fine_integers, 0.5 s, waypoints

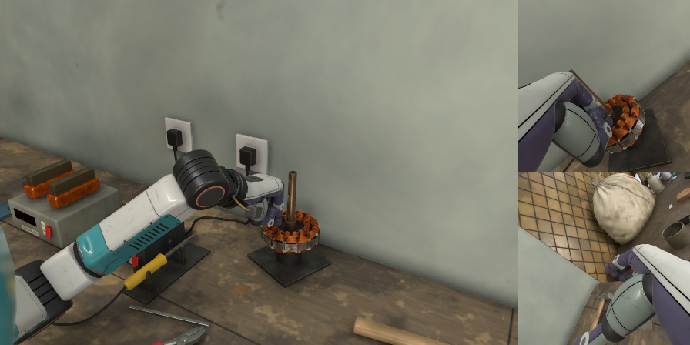R 489 68 230, 47 88 -9, 87 -48 -11, 93, tips 15 -10 122, 21 103 119, 4 105 123, -13 105 119, -28 101 98. L 462 594 135, 30 16 -94, -74 -58 -34, 0, tips 21 -45 80, 18 -50 119, 6 -36 87, -9 -31 78, -20 -33 71. Camera 257 -107 586, 21 88 -43, 97 -23 1
48938,6834,22978,-16665,-8785,-14288,9310,1482,-972,12204,2128,10338,11906,393,10506,12291,-1256,10536,11947,-2837,10149,9843,46225,59399,13467,-25426,12629,-2903,0,2136,-4495,8036,1814,-4954,11924,613,-3639,8669,-894,-3139,7806,-1950,-3252,7083

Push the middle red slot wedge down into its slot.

48921,6831,22980,-16666,-8785,-14296,9310,1481,-970,12204,2128,10337,11907,393,10506,12291,-1256,10535,11947,-2837,10149,9843,45286,60513,13201,-24202,15183,-3302,0,2070,-4526,8031,1816,-4948,11947,664,-3644,8669,-905,-3126,7810,-1948,-3234,7080
